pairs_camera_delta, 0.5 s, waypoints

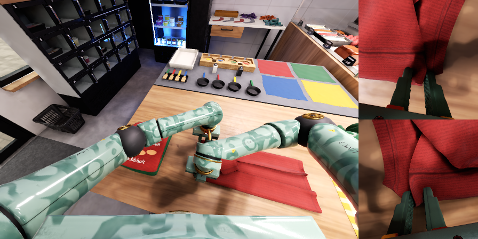R 81 230 500, 0 62 78, 97 19 -15, 17. L 118 108 598, 1 63 78, -97 -18 15, 19. Base. Head 0 52. Camera 1352, 0 -62 -78

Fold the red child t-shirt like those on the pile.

R: position x=+4 y=+2 z=+2 rotation rx=+0.3 ry=-0.2 rz=+0.2 grip=-17 | L: position x=+4 y=+3 z=+2 rotation rx=-0.3 ry=+0.0 rz=+0.0 grip=-12 | base forward=+0 left=+0 turn_left=+0.0 | head pan=+0.1 tilt=+0.0
